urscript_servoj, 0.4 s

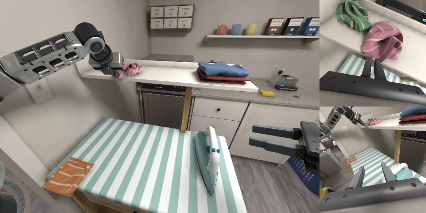R joints 65 66 -63 120 127 -35 -45, 421 -85 1164, 23 93 -30, 97 -25 -2, 48. L joints 106 75 -84 104 61 -82 -127, 521 451 1225, 66 33 -68, 44 -90 0, 10. Torso joints 484. Base. Head 26 32. Camera 121 39 1380, 77 37 -52, 44 -90 0
servoj([1.1361, 1.1545, -1.1036, 2.0957, 2.2152, -0.6178, -0.7777]) # right
rq_move(144) # right
servoj([1.8420, 1.3102, -1.4583, 1.8154, 1.0590, -1.4231, -2.2174]) # left
rq_move(232) # left
set_torso([0.484])
set_base([0.000, 0.000, 0.0000])
set_head([0.4502, 0.5511])

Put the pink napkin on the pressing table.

servoj([1.8441, 1.3124, -1.4551, 1.8217, 1.0581, -1.4270, -2.2157]) # left
rq_move(223) # left
set_base([0.000, 0.000, 0.0001])
set_head([0.4490, 0.5522])
